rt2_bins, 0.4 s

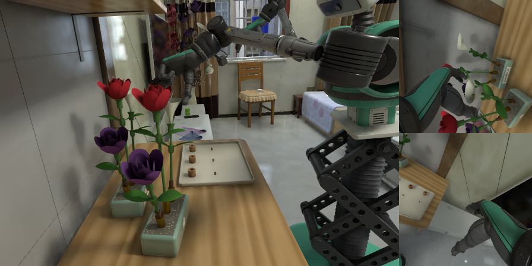R 403 -279 415, 0 0 -100, 100 0 0, 96, tips 15 -12 123, 21 106 124, 4 106 125, -13 107 122, -28 104 102. L 616 326 323, 18 56 -81, -97 26 -3, 78, tips 15 -1 125, 24 -93 126, 6 -93 125, -10 -40 66, -22 -39 60. Base. Camera 403 986 472, 19 -92 -34, -98 -18 -4

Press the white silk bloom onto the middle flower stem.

0 128 128 128 128 128 128 0 128 128 128 128 128 128 128 128 128 128 128 128 128 128 128 104 120 152 128 128 128 48 128 128 128 128 128 128 128 128 128 128 128 128 128 128 128 128 128 128
